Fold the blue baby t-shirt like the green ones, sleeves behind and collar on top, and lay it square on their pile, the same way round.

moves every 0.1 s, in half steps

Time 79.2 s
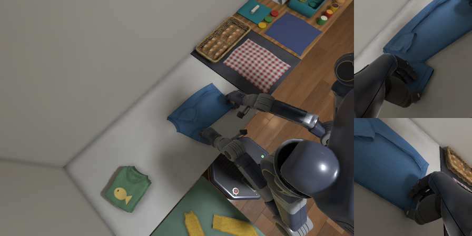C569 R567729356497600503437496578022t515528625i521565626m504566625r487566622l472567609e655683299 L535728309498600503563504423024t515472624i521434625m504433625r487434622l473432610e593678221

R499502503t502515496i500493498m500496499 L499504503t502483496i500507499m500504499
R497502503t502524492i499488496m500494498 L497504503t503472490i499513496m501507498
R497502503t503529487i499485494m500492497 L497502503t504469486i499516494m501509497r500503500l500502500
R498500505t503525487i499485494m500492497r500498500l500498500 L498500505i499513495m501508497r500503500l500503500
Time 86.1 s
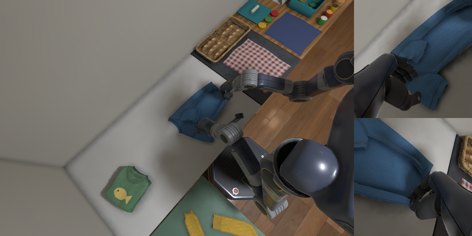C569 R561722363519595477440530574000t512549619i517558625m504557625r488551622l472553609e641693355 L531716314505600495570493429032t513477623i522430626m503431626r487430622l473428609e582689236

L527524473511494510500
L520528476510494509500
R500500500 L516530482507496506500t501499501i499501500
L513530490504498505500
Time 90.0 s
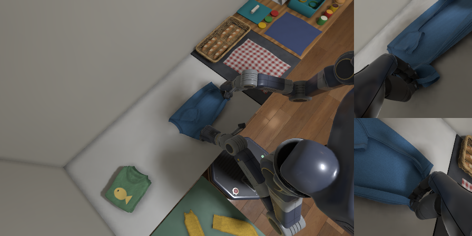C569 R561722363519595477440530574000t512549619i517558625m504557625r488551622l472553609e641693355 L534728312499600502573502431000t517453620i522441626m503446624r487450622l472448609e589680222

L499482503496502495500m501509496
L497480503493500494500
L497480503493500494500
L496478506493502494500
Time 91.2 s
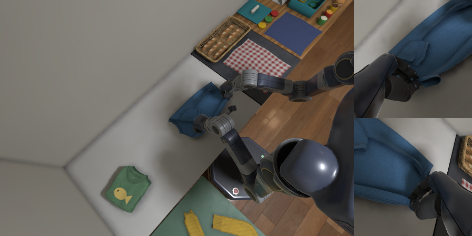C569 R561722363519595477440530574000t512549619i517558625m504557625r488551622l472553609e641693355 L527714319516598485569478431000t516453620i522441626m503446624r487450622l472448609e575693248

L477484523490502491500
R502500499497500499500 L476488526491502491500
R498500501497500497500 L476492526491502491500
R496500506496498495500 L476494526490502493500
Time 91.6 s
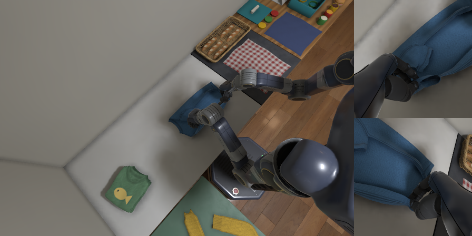C569 R561722363521595475440532573000t512549619i517558625m504557625r488551622l472553609e640692357 L522712324522595477566468432000t516453620i522441626m503446624r487450622l472448609e567695263

R493500510493498494500 L475498527490502493500
R491502510490500493500 L475502527491500491500
R490502511490500491500 L476504526491500491500
R491502510490498491500 L480506524490502491500
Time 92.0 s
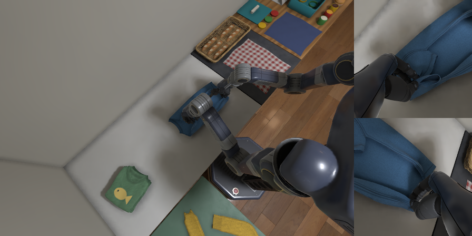C569 R559723366526591469442541570000t512549619i517558625m504557625r488551622l472553609e636690364 L516713330529591470563459434000t516453620i522441626m503446624r487450622l472448609e559693274

R491502510490498491500 L479510522490502493500
R493504510490500491500 L480514520492502492500
R495504509490500493500 L484516518492502492500
R494504507490498493500 L485516515492500492500
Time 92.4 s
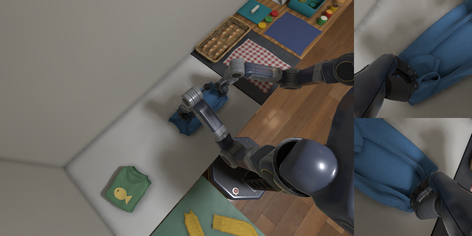C569 R557724368532587462444550566000t512549619i517558625m504557625r488551622l472553609e632687369 L512716335534587463559450436000t516453620i522441626m503446624r487450622l472448609e554691281

R495504504492498492500 L487516515492500492500
R496504506493500494500 L490518511492502492500l500501500
R498506505493500494500 L491518510493502494500
R497504503493500494500 L492518508494502496500
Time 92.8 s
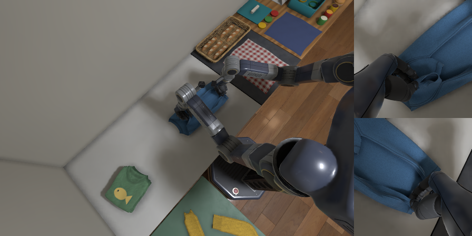C569 R556725369537582457447557563000t512549619i517558625m504557625r488551622l472553609e629685372 L510720337538582458555443439000t516453620i522441626m503446624r487450622l472448609e550688286

R499504503493500494500 L495518504493500494500
R498504501493498494500 L497516503493500494500
R500504500494498496500 L497516503496500495500
R501504502494500496500 L499514503497502497500
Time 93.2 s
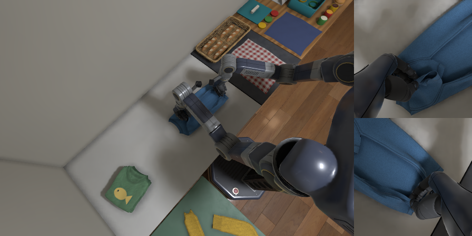C569 R556726369540578453448562559000t512549619i517558625m504557625r488551622l472553609e626684373 L509724338542578454552438442000t516453620i522441626m503446624r487450622l472449609e548687289

R501504502496500495500 L500512500497502497500
R502502499497500497500 L500510500497500497500
hold
hold
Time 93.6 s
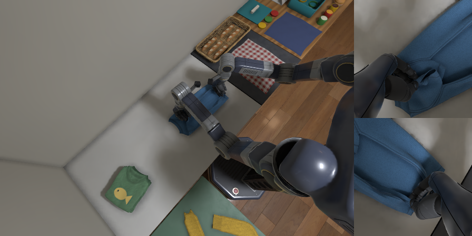C569 R556726370542577451450564558000t512549619i517558625m504557625r488551622l472553609e625683374 L509725338543577452551436443000t516453620i522441626m503446624r487450622l472449609e547686290

hold
hold
hold
L503498497
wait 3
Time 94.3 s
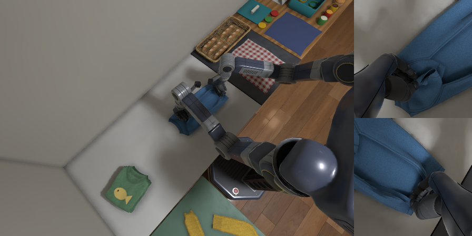C569 R556726370542577451450564558000t512549619i517558625m504557625r488551622l472553609e625684374 L509725338543577452551436443000t516453620i522441626m503446624r487450622l472449609e548686289

R500498500499498498500 L500498500499500498500
R498496501 L497496503497500497500
R497496503497500497500 L494496507497500497500
R496496506497500497500 L492496508
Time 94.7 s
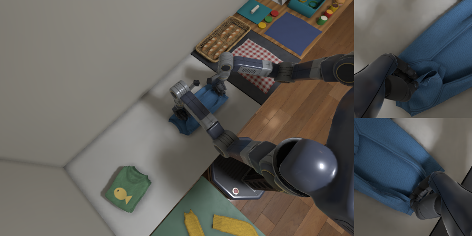C569 R555726370544575450451566556000t512549619i517558625m504557625r488551622l472553609e624683375 L508725339544575451550434444000t516453620i522441626m503446624r487450622l472449609e546685291

R496496506 L491496509499500498500
R496498506499498498500 L491496510
R494500507 L491498510
R494500507 L491500510
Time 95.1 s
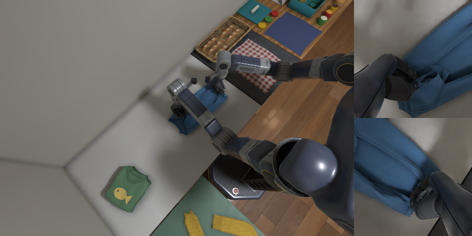C569 R554726372545574450451567555000t512549619i517558625m504557625r488551622l472553609e622681376 L506724342545575451550433444000t516453620i522441626m503446624r487450622l472449609e544683294

R494502507 L493502510
R495502504 L495502509
hold
hold
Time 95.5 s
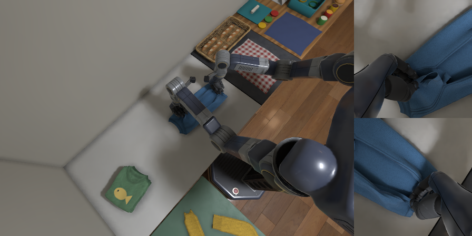C569 R553726373545574450451567555000t512549619i517558625m504557625r488551622l472553609e621681377 L504725343545575451550433444000t516453620i522441626m503446624r487450622l472449609e543682295

hold
R502496499504500505500t507523487 L502496499504500505500t503474486
R500494500510500509500t506515493i502484494m500493497r500502500l500502500 L500494500509500509500t502483491i498519492m501505497r500498500l500497500
R500494500514500511500t504498501i503494498m500498499r500506500l500506500 L500494500511500510500t500499500i498508497m501499500r500493500l500493500
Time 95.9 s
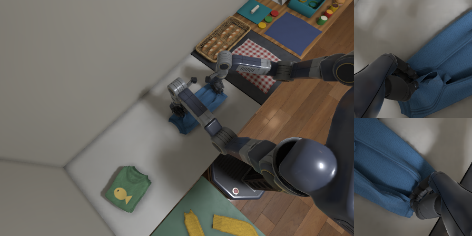C569 R553726373541579454448562559000t512549619i518558625m504558625r488552622l472554609e622681376 L504724344541579454553438442000t517453621i523441626m503446624r487449622l472447609e544683294

R500492500515500513500t503485505i503502500m500503500r500508499l500507500 L498492501514500511500t499512504i499501499m501495501r500492500l500490500
R500494500515500515500t503480505i502505500m500506500r500508499l499510500 L498492501517500514500t498518504i498496499m501491501r500489500l500491500
R500496500518500516500t503482505i501504500m500504500r500505500l500505500e525510491 L500494500517500514500i499498499m500494501r500494500
R502496499518500516500t501488501i501507500m500506500r500507501l500507500 L500494500517500514500t499513501i500493500m500492500r500492500l501492500
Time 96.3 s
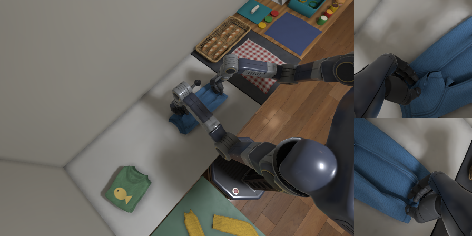C569 R552725374532588465441547566016t516531625i521562625m504562625r488561621l472564609e628684374 L503723345532588464558452435016t515469624i521439625m504438626r487439622l472437609e548687289

R501494502518500516500t500496500i500503500m500503500r500505501l501504500 L500494500518500516500t500504500i500497500m500497500r500497500l501496500
R500496500518500516500t499497499i500505500m500505500r500506500l500506500 L500496500519500518500t500504500i500494500m500494500r500493500l500493500
R500496500521500517500t499498500 L500496500518500516500m500497500r500496500l500496500
R499498498521500517500t499497500i500504500m500504500r500504500l500504500 L500496500518500516500t500504500i500495500m500495500r500494500l500495500
